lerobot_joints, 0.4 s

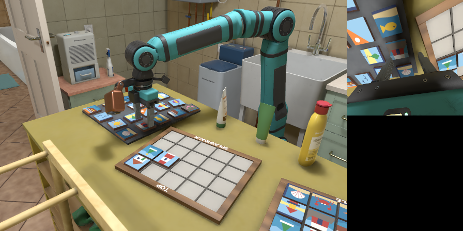R joints 16 6 95 0 79 -14, 694 -176 53, 0 1 -100, 3 100 1, 66. Camera 1180 494 507, -60 -64 -47, -73 68 1
{"j1.pos": 15.7, "j2.pos": 6.0, "j3.pos": 94.8, "j4.pos": 0.4, "j5.pos": 78.9, "j6.pos": -14.3, "grip.pos": 60}

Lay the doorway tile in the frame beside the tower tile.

{"j1.pos": 17.4, "j2.pos": 5.0, "j3.pos": 96.9, "j4.pos": -0.1, "j5.pos": 78.0, "j6.pos": -14.5, "grip.pos": 60}
